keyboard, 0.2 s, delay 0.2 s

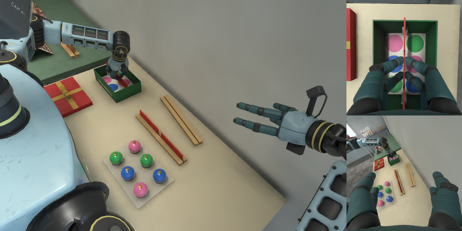R 244 388 361, -45 46 77, 89 30 34, 112, tips 19 -66 131, 19 66 131, -19 66 131, -19 -66 131. L -218 672 830, -24 93 28, 77 1 64, 0, tips 19 7 130, 19 -7 130, -19 -7 130, -19 7 130. Base. Camera 743, 6 75 66, 100 -7 0

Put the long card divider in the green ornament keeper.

L> f4
